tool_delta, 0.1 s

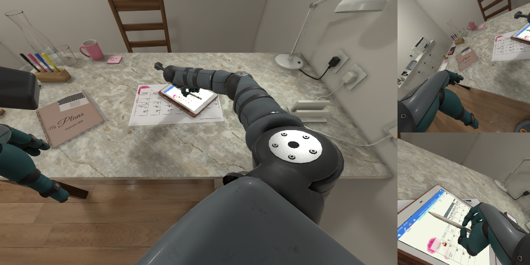R -46 504 569, -2 99 10, 64 -6 77, 0, tips 17 36 106, 19 55 108, 6 45 63, -10 43 56, -22 41 51. L -254 237 81, 0 100 0, 71 0 -70, 96, tips 15 12 123, 21 -106 124, 4 -106 125, -13 -107 122, -28 -104 102. Camera 520, 0 84 55, 100 0 0

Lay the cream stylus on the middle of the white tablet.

R499499505500500500500t501506497i501495497m500500500r500499501l501499501 L500500500500500500500
